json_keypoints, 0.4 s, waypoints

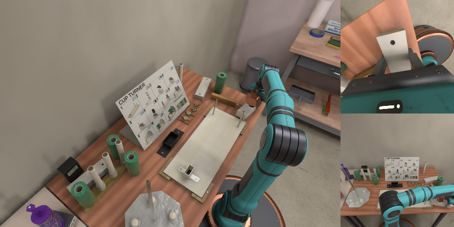R 78 -528 47, 4 8 -100, -88 48 0, 56. Base. Camera 300 451 948, 19 -63 -76, -95 -31 2
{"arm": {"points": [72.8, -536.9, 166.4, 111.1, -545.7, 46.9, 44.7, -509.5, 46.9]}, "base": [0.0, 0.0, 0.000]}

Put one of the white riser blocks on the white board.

{"arm": {"points": [72.9, -537.2, 202.0, 107.0, -543.3, 82.5, 49.4, -511.9, 82.5]}}
